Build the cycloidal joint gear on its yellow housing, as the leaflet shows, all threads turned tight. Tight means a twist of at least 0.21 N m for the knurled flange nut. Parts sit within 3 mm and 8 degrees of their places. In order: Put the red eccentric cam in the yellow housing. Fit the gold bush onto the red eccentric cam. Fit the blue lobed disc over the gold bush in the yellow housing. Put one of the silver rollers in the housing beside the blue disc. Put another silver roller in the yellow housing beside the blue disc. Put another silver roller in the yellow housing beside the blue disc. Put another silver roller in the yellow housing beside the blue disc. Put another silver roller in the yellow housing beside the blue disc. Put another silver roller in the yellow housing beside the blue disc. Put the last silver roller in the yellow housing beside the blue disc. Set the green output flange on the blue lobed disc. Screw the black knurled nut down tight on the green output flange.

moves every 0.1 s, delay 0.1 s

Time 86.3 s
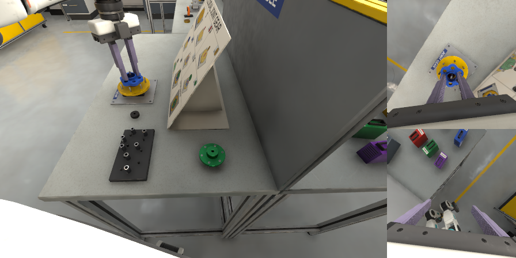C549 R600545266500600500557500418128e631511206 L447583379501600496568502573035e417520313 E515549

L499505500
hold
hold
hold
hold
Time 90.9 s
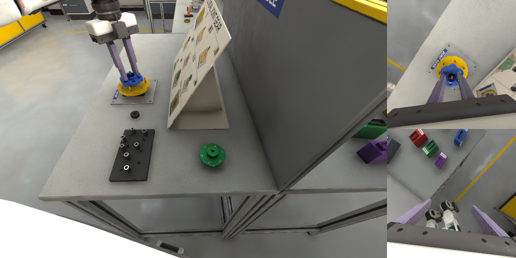C549 R600545266500600500557500418128e631511206 L447583379504600495567501574035e417521313 E515549

L499502501
L499502500
L499502499e498497499
L499503499e499496499
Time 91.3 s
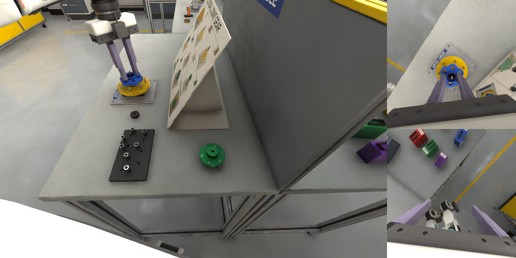C549 R600545266500600500557500418128e631511206 L447583379505600495567500574035e416520313 E515549

L500504500
hold
hold
L500505500
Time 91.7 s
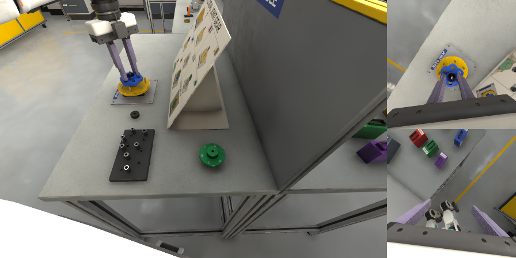C549 R600545266500600500557500418128e631511206 L447583379504600495567500574035e416519313 E515549

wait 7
L500500500
L500497500
L500495500
hold
L501498500
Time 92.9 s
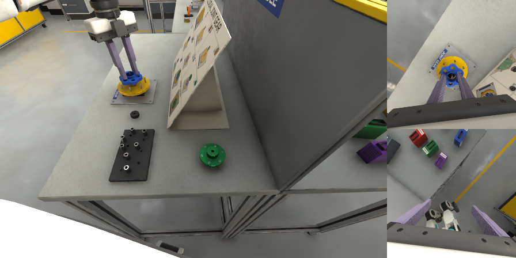C549 R600545265500600500557500418128e631511206 L447581379505600495567500574035e417519312 E515549

hold
hold
hold
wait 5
L499501501496501500500
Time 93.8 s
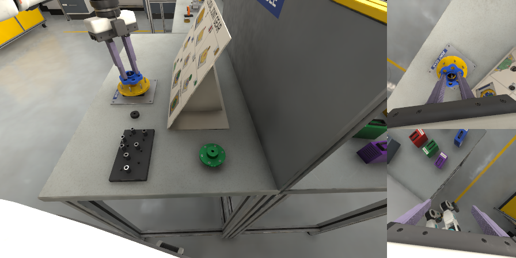C549 R600545265500600500557500418128e631511206 L447581379505600495567500574035e417519312 E515549

L499502502493501500500
L500503503492500500500
L501502502493500500500
L501503500496501500500
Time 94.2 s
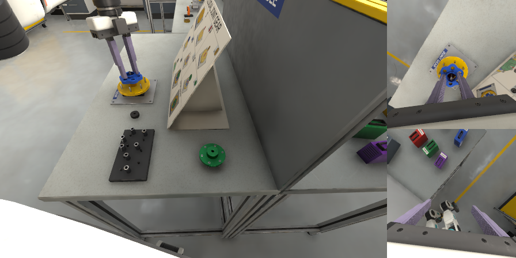C549 R600545265500600500557500418128e631511206 L447582380505599484568508573035e431523317 E515549

L500504499
L499503499
L499503498
L499504498502499500500
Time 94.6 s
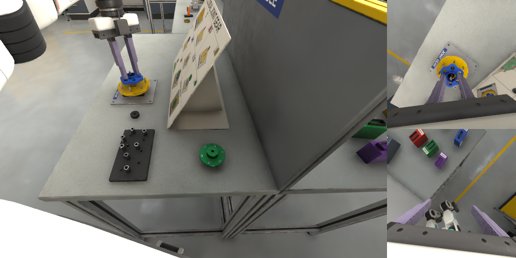C549 R600545266500600500557500418128e631511206 L447582380505599484568509573035e431523317 E515549

L499504497504499500500
L499504498505500500500
L499504499505500500500
L499504499505499500500
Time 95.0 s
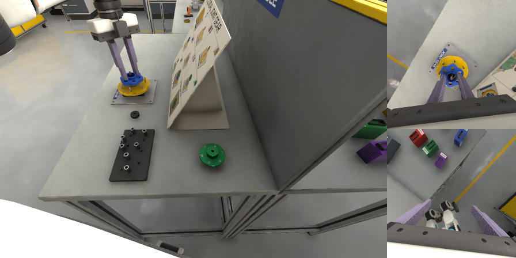C549 R600545266500600500557500418128e631511206 L447583379504600492568503573035e420520314 E515549

L499505500504499500500
hold
hold
hold
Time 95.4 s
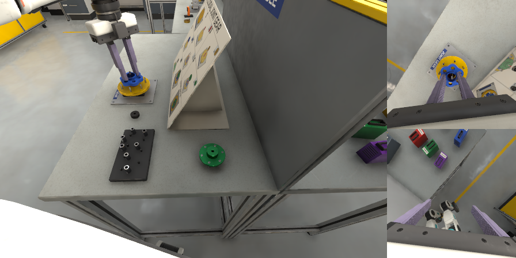C549 R600545266500600500557500418128e631511206 L447583379505600495567501574035e417520313 E515549

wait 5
L500501500
L500497500
L500496500
L500496500
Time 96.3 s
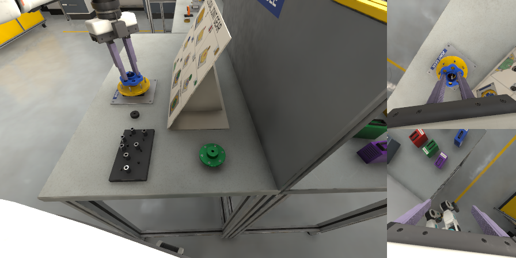C549 R600545265500600500557500418128e631511206 L447582379504600495567501574035e417519313 E515549

L500498500
hold
hold
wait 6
L499491500
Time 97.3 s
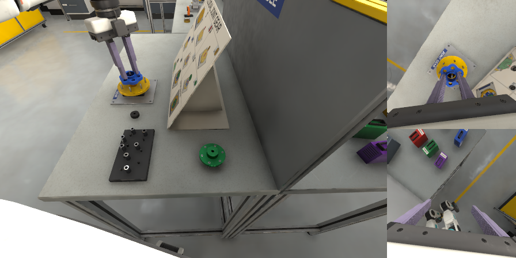C549 R600545265500600500557500418128e631511206 L447581379504600495567501574035e417519313 E515549

L499481497
L497473486502497501500
L492473474503492503500
L488482463504488505500
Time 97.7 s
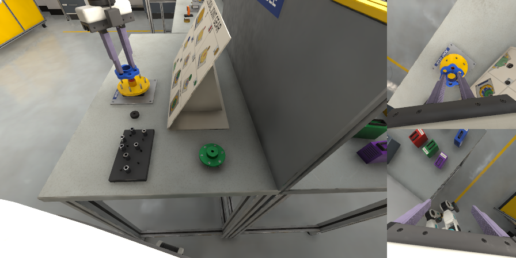C549 R600545266500600500557500418128e631511206 L445571373502600498563500578035e410514308 E515549

L486494454504486506500
L485500449503485507500e461496471
L484500447502485507500e467498472
L484500447502485508500e472502475
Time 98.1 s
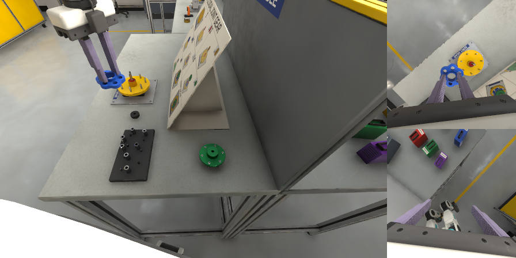C549 R600545266500600500557500418128e631511206 L439570352492600505545499589035e393512295 E515549

L483501447502485508500e476505477
L484507450502485508500
L486515455501487507500
L490524467500490505500
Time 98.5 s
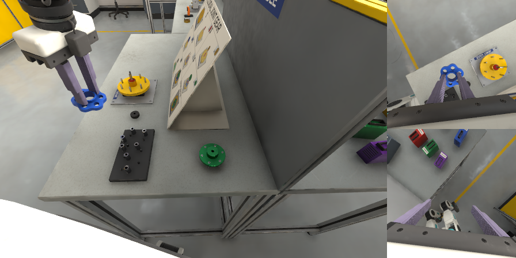C549 R600545265500600500557500418128e631511206 L432573331479598507525498597035e383516286 E515549

L493532479499493504500
L496535489
L499534496
L500529498e499506501
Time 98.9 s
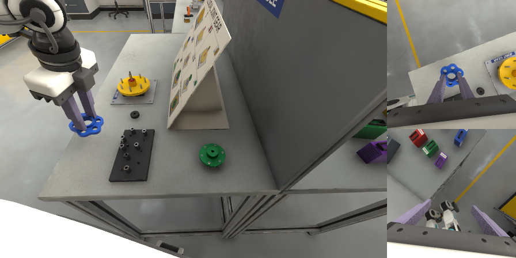C549 R600545266500600500557500418128e631511206 L430587325475597505519500598035e381521286 E515549

L500523499e500503501
L500515500
L500510500
L500509500
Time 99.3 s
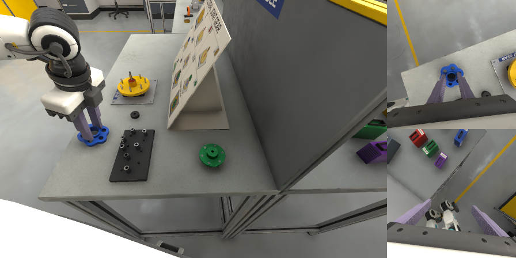C549 R600545266500600500557500418128e631511206 L430594325476597505519500598035e381523286 E515549

L500509500
L500506500
hold
hold
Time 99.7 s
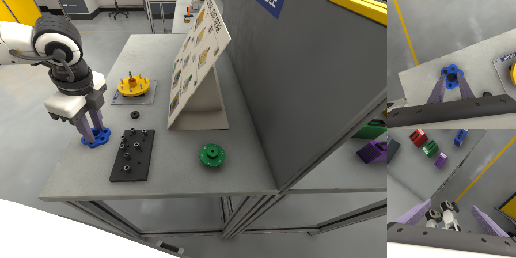C549 R600545266500600500557500418128e631511206 L430596325476597505519500598035e381523286 E515549

hold
hold
L500502500500500500518
hold
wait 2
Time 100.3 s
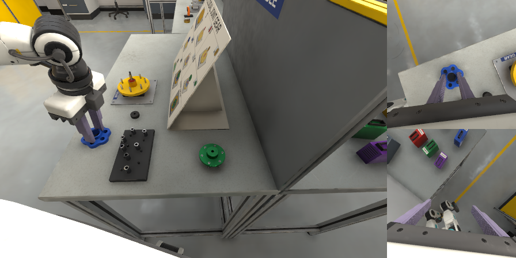C549 R600545266500600500557500418128e631511206 L430596325476597505519500598035e380523286 E515549

hold
hold
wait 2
L500499499
L500492499
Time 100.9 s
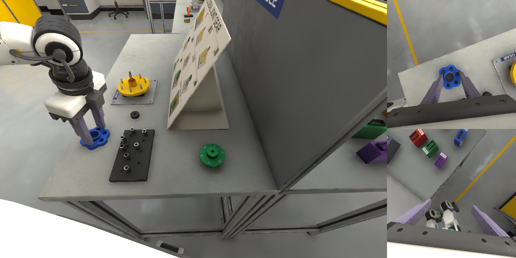C549 R600545266500600500557500418128e631511206 L430596325476597505519500598053e380523286 E515549

L500485500
L500483500
L500487500
hold
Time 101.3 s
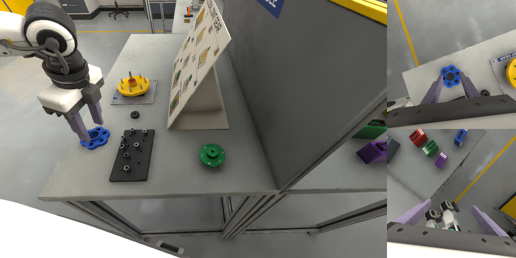C549 R600545266500600500557500418128e631511206 L430591325476597505519500598053e380522285 E515549

L500498500
hold
hold
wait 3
L500493500
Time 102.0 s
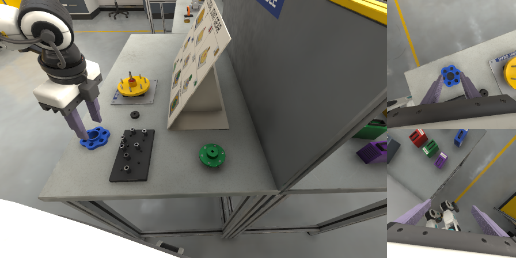C549 R600545265500600500557500418128e631511206 L430590325476597505519500598053e380522285 E515549

L500489500
L500498500
L500509500
L500510500
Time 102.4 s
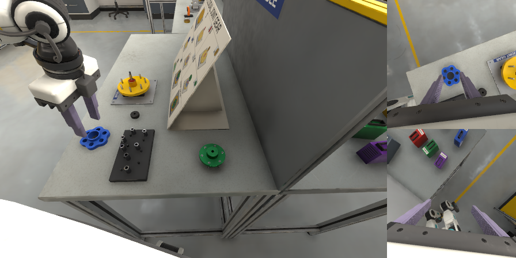C549 R600545266500600500557500418128e631511206 L430588325476597505519500598053e380522286 E515549

hold
hold
hold
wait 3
L499507498
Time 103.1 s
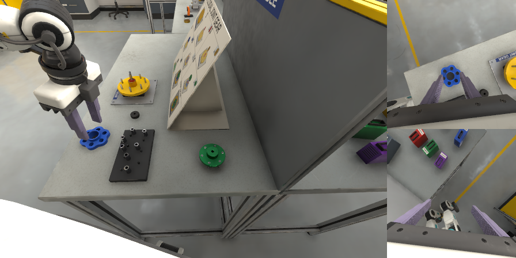C549 R600545265500600500557500418128e631511206 L430590325476597505519500598053e380522286 E515549

L499514496
L499515497
L500512499
L500507500
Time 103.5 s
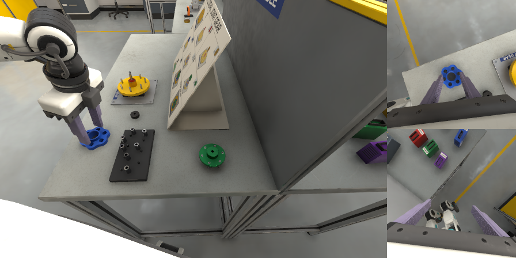C549 R600545265500600500557500418128e631511206 L430595324476597505519500598053e380524285 E515549

hold
L500500500
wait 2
L500500500500499500460
L500500500500499500460
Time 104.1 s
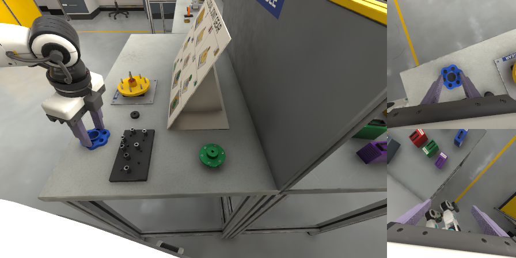C549 R600545265500600500557500418128e631511206 L430596324476597505519500598053e380524285 E515549

L500500500500500500460
hold
L500500500500500500465
hold
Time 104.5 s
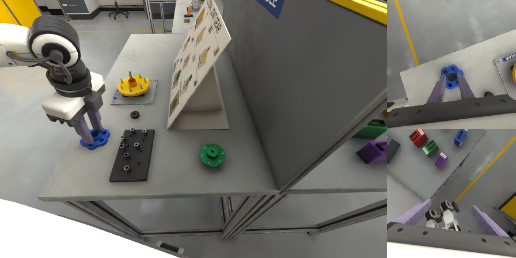C549 R600545265500600500557500418128e631511206 L430596324476597505519500598035e380524285 E515549

L500498500
L500489500e502492499
L500478501e502489498
L500467501e503490499
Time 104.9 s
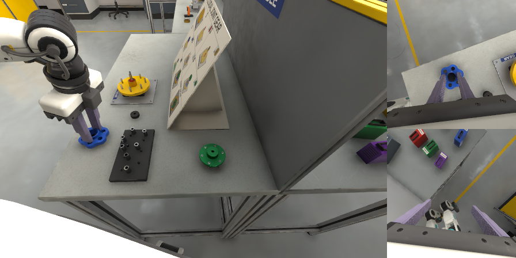C549 R600545265500600500557500418128e631511206 L430591324476597505518500598035e380522285 E515549

L501459503500501501500
L503457511500504501500
L507460522500506500500
L511472537499510500500
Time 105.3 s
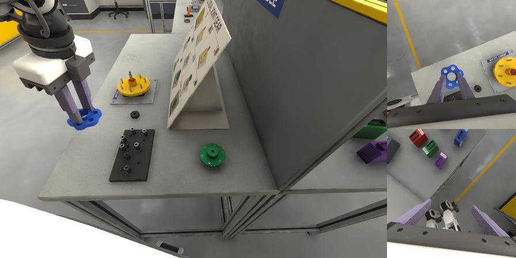C549 R600545266500600500557500418128e631511206 L431573329476597506523500597035e383516287 E515549

L515483550500514500500e527480521
L517492556501515500500
L517495558501516500500
L517497559501517500500
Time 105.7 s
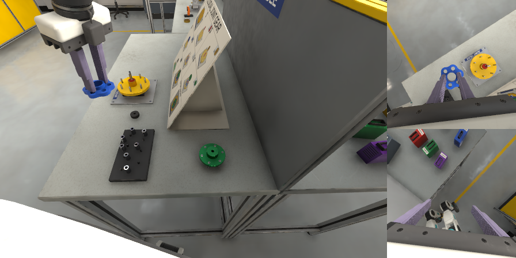C549 R600545266500600500557500418128e631511206 L437568349478597509541501591035e393510294 E515549

L517498559502517500500
L517501557502516500500
L515504552502514500500
L509513533502509501500e521504512
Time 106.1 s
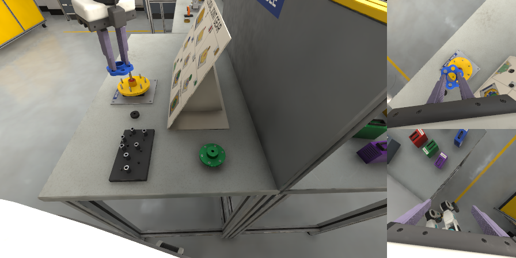C549 R600545265500600500557500418128e631511206 L445568373481597514562501579035e408509305 E515549

L503519513
L500514502501501500500
hold
hold
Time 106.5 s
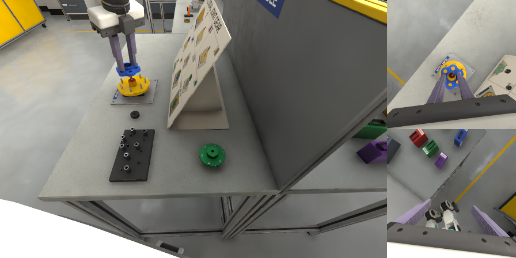C549 R600545265500600500557500418128e631511206 L447573379481597516566500575035e413511308 E515549

L500500500
hold
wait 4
L500505500500499500500
L500510500499498500500
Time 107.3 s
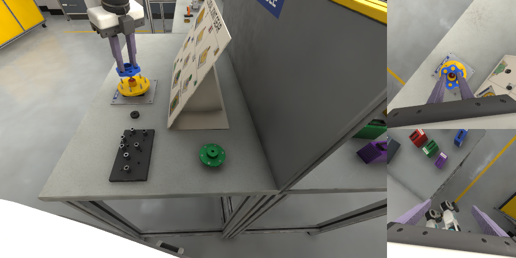C549 R600545265500600500557500418128e631511206 L447573379481597516566500575035e413511309 E515549

L499514501496499500500
L500515502493500500500
L500514503493500500500
L500511502494500500500
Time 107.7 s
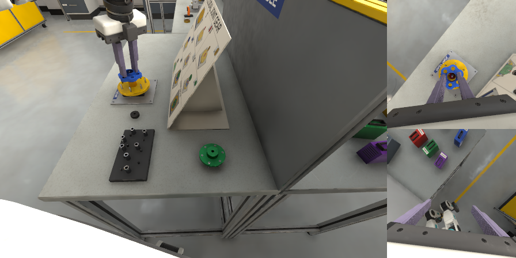C549 R600545265500600500557500418128e631511206 L447580380481598508565507576035e418515312 E515549

L500507501496500500500
L500505500
L500502498
L500501497501500500500
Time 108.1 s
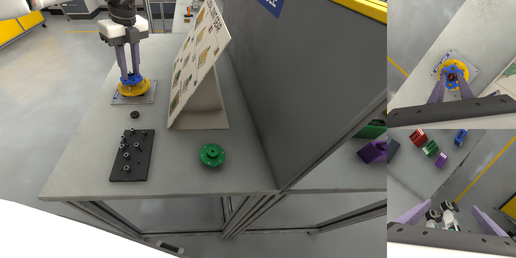C549 R600545266500600500557500418128e631511206 L447583380481598504565509575035e420517313 E515549

L500501498503500500500
L499501498505500500500
L499501499505500500500
L500501499505500500500
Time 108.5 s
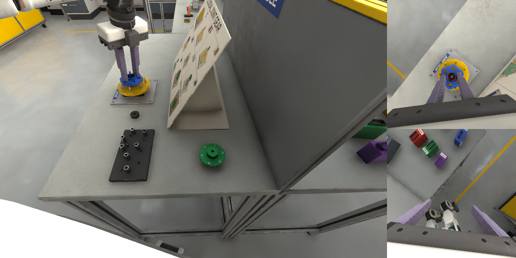C549 R600545266500600500557500418128e631511206 L447583379481598511565504576035e415516311 E515549

L500501500504500500500
L500501500503500500500
hold
hold
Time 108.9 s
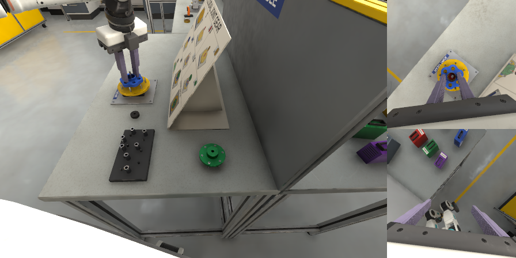C549 R600545266500600500557500418128e631511206 L447583379481597516565501576035e413515310 E515549

hold
hold
L500505501
L500510501
L500514501500500500500
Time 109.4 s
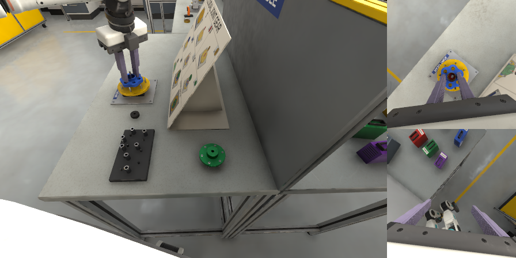C549 R600545266500600500557500418128e631511206 L447584380481597516565500576035e413516310 E515549

L500515501
L499514501
hold
hold
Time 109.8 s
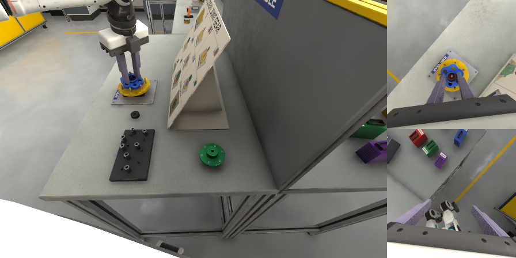C549 R600545266500600501557501418128e631511206 L447585380480597517565500576035e412516311 E515549

hold
hold
hold
hold
L499508502
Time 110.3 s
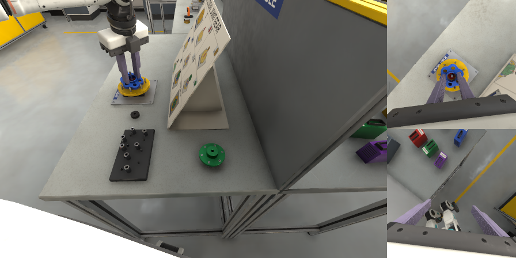C549 R600545266500600501557501418128e631511206 L447585380481597517565500576035e412516311 E515549

L499502501
L499496501
L499491501
L499489500
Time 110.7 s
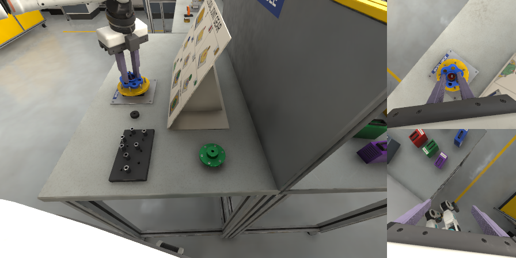C549 R600545265500600500557500418128e631511206 L447583379481597515565501576035e413515310 E515549

L499492500
hold
hold
hold
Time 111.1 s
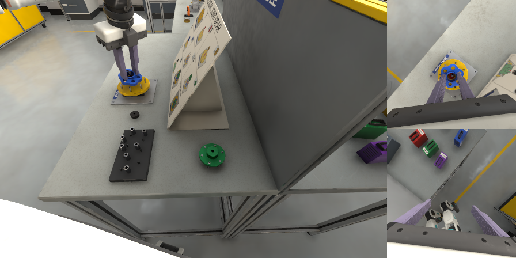C549 R600545266500600500557500418128e631511206 L447581379481597516565500576035e413515309 E515549

hold
hold
hold
hold
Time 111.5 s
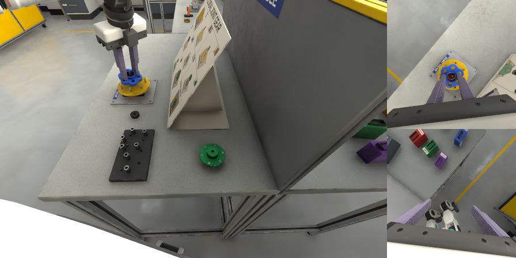C549 R600545265500600500557500418128e631511206 L447581379481597516565500576035e413515310 E515549

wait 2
L500500501497499496500
L499500501493499492500
L499501501490500490500
L500502501488500490500
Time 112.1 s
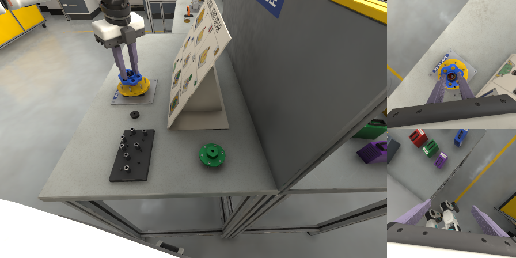C549 R600545265500600500557500418128e631511206 L446581379489599508564501577035e414517311 E515549

L500502502488500494500
L501503503489500498500
L501504501
L500504500499500501500
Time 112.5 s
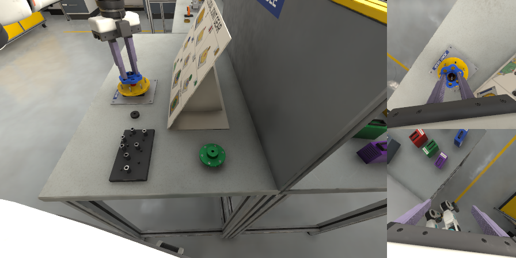C549 R600545265500600500557500418128e631511206 L447582380497600491565509576035e424521315 E515549

L499502499
L500501498
L500502498502500500500
L499501498504499500500
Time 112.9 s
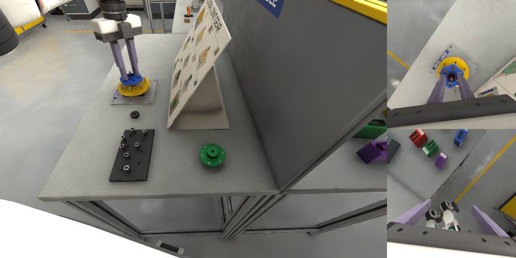C549 R600545265500600500557500418128e631511206 L447583379496600492565509576035e422521314 E515549

L499500499506499500500
L500500499506500500500
L500500500504500500500
L501500500503500499500e493495496
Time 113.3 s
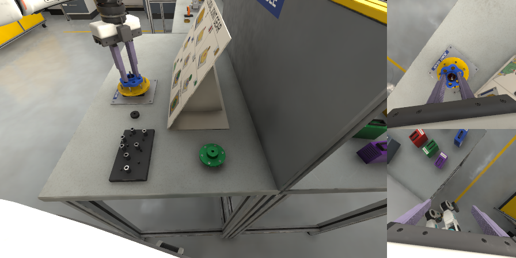C549 R600545266500600500557500418128e631511206 L447584379496600500564502577035e415519312 E515549

L501500500502500499500
L500500500
hold
hold
